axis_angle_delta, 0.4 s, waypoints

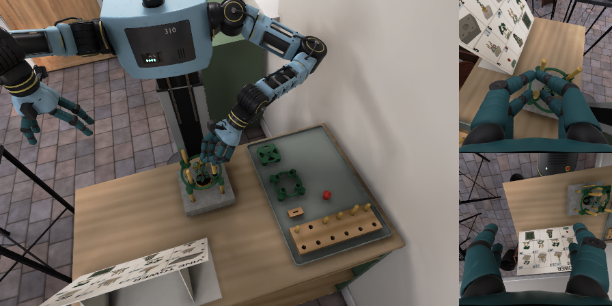R 443 -250 446, 0 0 -100, 0 100 0, 112, tips 19 -66 131, 19 66 131, -19 66 131, -19 -66 131. L 460 89 250, 27 -66 -71, -93 -38 0, 0, tips 19 6 131, 19 -7 130, -19 -11 132, -19 13 132. Base. Camera 960 114 951, -59 4 -81, 16 99 -6

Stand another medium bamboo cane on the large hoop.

right position: 0.0 0.0 0.0; rotation: -0.12 -0.99 0.03 0.1; thumb: 0.0 0.0 0.0; index: 0.0 0.0 0.0; middle: 0.0 0.0 0.0; ring: 0.0 0.0 0.0
left position: 0.2 0.3 -2.1; rotation: 0.01 -0.10 1.00 0.3; thumb: 0.0 -0.1 -0.1; index: 0.0 0.2 -0.1; middle: 0.0 0.8 -0.3; ring: 0.0 -0.6 -0.3
base: 0.1 0.1 0.0
